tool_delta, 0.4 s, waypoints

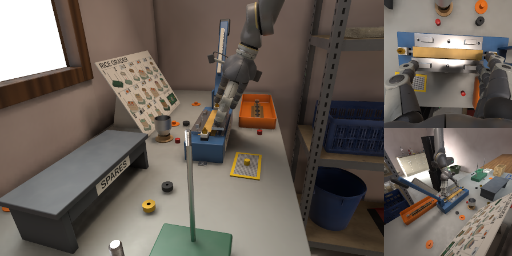R 90 245 722, -35 93 8, 24 0 97, 138, tips 0 -83 177, 30 94 177, 0 79 178, -30 95 177. Base. Camera 356, -2 39 92, 100 4 0

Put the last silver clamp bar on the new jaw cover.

R497501510500500500485t500514503i500500500m500479503r500500499 B500500500
